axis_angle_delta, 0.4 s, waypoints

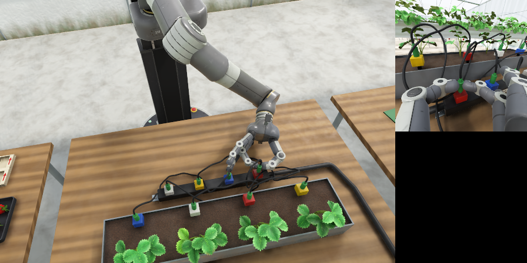R 732 147 897, 85 -50 -17, -50 -86 0, 6, tips 0 -16 158, 30 95 176, 0 13 161, -30 94 177. Base. Camera 1091 -137 1621, -61 15 -78, 30 95 -5

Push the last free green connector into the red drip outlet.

position: 0.0 0.0 -0.3; rotation: 0.32 0.94 -0.13 0.3; gripper: 0.0; thumb: 0.0 2.0 -1.3; index: 0.0 -0.1 0.0; middle: 0.0 -3.2 -2.4; ring: 0.0 0.0 0.0
base: 0.0 0.0 0.0
